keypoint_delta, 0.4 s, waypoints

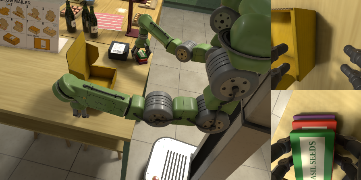R 100 741 1072, 0 100 0, -94 0 -35, 55, tips 19 -37 147, 18 34 147, -18 34 147, -18 -38 147. L -165 673 579, 7 87 49, -12 50 -86, 90, tips 18 53 147, 18 -53 147, -18 -53 147, -18 53 147. Base. Camera 1538, 6 70 71, 100 -9 0

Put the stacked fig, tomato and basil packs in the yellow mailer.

R500500500484500494517500506t500514497i500482496m500484496r500520496 L500500500500497504499502496t500500500i500500500m500500500r500500500
